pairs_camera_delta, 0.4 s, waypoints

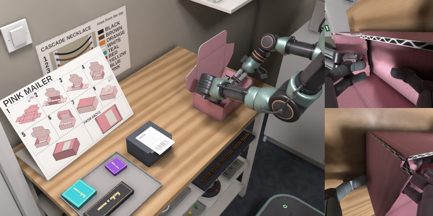R 306 -96 1483, -52 70 49, -49 22 -84, 38, tips 0 -29 129, 12 29 131, -12 24 130. L 254 -56 1421, 41 10 91, -51 85 14, 43, tips 0 30 129, 12 -30 130, -12 -30 131. Base. Camera 927, -1 -76 -65

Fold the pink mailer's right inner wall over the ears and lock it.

R: position x=+0 y=+3 z=+12 rotation rx=-0.5 ry=-0.7 rz=+0.0 grip=-26 thumb thumb_x=+0 thumb_y=+17 thumb_z=-7 index index_x=+0 index_y=-15 index_z=-6 middle middle_x=+0 middle_y=-13 middle_z=-6 | L: position x=+0 y=+5 z=+4 rotation rx=+0.6 ry=+0.8 rz=-0.4 grip=+9 thumb thumb_x=+0 thumb_y=+9 thumb_z=+2 index index_x=+0 index_y=+0 index_z=+0 middle middle_x=+0 middle_y=-1 middle_z=-1 | base forward=+0 left=+0 turn_left=+0.0
